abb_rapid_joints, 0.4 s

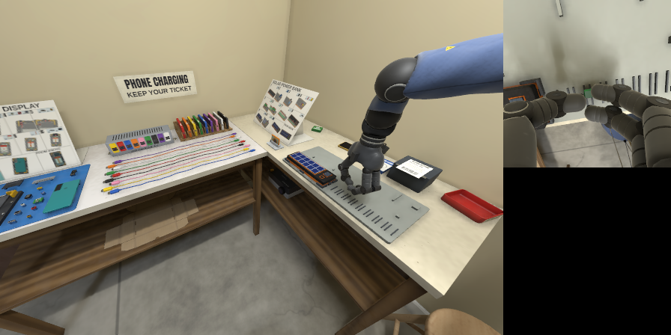R joints 128 29 -121 115 -68 25 -47, 683 -130 51, -1 -3 -100, -79 -62 2, 1, tips 0 -13 158, 15 14 161, -15 8 158. Torso joints 445. Camera 136 29 475, 74 31 -60, 38 -92 0
MoveAbsJ [127.6,29.3,-121.3,114.9,-68.1,24.8,-47.2], vmax, fine, tool0;
g_MoveTo 1.4;
Set_thumb [0.0,-12.9,158.2];
Set_index [15.2,14.1,161.0];
Set_middle [-15.2,7.9,158.3];
Set_torso [445.1];

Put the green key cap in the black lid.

MoveAbsJ [124.7,20.9,-118.6,107.8,-66.9,26.2,-45.4], vmax, fine, tool0;
g_MoveTo 0.0;
Set_thumb [0.0,-9.2,156.1];
Set_index [15.2,8.3,158.2];
Set_middle [-15.2,8.4,158.3];
